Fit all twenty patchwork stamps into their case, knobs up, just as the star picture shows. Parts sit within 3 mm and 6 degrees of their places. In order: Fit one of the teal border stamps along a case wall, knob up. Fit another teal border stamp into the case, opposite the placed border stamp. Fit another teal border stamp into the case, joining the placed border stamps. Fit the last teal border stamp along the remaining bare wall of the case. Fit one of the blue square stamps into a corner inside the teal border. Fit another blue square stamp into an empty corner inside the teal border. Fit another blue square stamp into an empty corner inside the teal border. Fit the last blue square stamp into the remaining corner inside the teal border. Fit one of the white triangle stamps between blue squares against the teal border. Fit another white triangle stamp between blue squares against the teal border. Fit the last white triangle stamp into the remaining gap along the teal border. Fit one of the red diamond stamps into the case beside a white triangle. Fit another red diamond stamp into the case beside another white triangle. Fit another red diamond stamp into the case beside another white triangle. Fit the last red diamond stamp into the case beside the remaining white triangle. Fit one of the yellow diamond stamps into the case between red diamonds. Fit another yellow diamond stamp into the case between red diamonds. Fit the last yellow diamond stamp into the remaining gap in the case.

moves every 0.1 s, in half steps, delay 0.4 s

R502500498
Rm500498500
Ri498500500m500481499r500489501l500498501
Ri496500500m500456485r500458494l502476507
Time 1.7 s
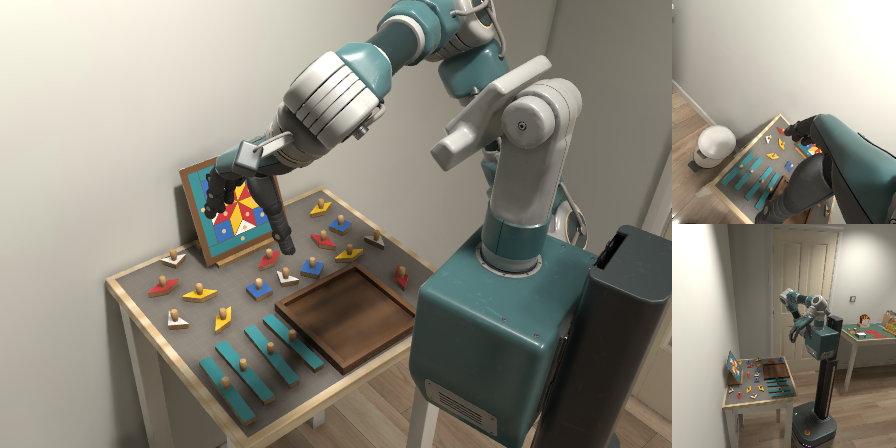C537 R477627418500600500420500560096t515488623i521606624m504606625r487607622l472604602e539583475

Ri495500500m502446462r502437467l506446496
Rm502461457r503451448l507440468
Ri498500500m502484471l505464455
Rl501490466
Rm500499494l500501485
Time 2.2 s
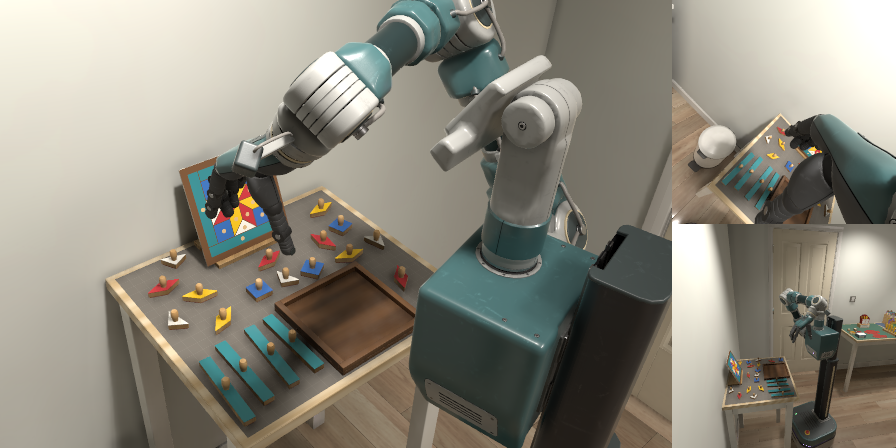C537 R477627418500600500420500560096t515488623i520606624m504592625r487598623l472602604e539583475

Rm500500495r500501495
R502496498l500501497
R502488498e500488500
R502478498e500476500
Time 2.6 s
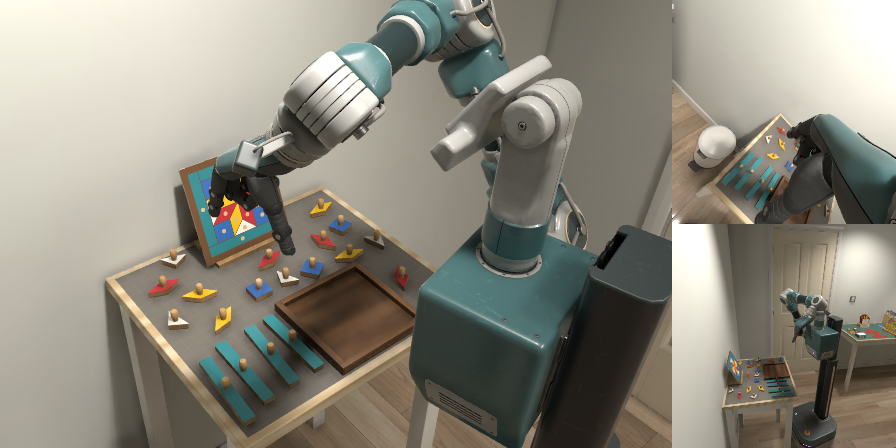C537 R477627418500600500420500560071t515488623i515605624m506544579r490539571l479538566e539583475

R502468498e498466500
R502458498e498460500
R502448498e500456500
R502446498e502456498
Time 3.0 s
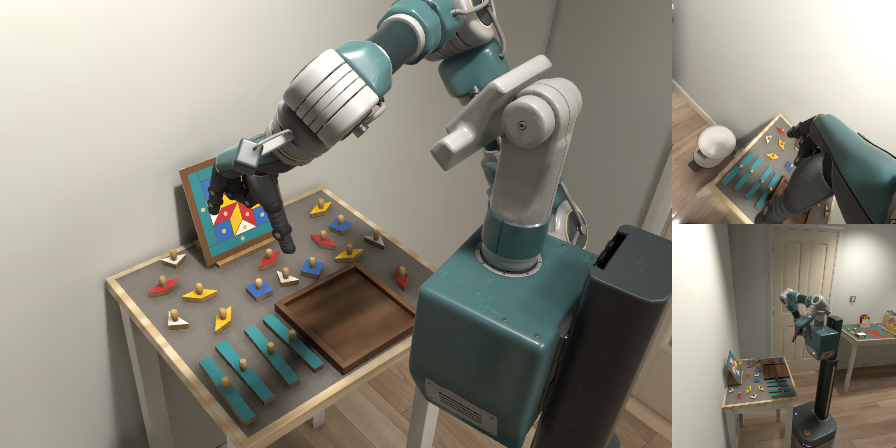C537 R477627418500600500420500560072t515488623i515606624m506544574r490540567l478539560e539582475

R502454498e500458498
R502458498e500460500
R500462498e498460500
R500460498e498460500
